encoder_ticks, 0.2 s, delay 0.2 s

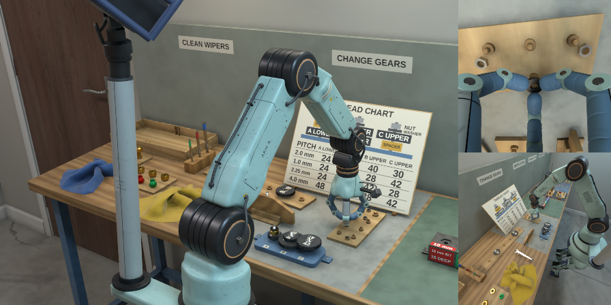R joints 6 31 103 1 39 -150, 483 -55 29, 0 0 -100, -80 60 0, 16, tips 0 -16 133, 14 7 133, -14 8 133. Torso joints 287. Base. Camera -774 -639 863, 72 56 -40, 59 -80 -7
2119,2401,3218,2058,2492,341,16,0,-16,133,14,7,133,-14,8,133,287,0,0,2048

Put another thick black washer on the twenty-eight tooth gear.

2117,2349,3229,2057,2533,391,1,0,-13,131,8,4,129,-8,5,129,287,0,0,2048
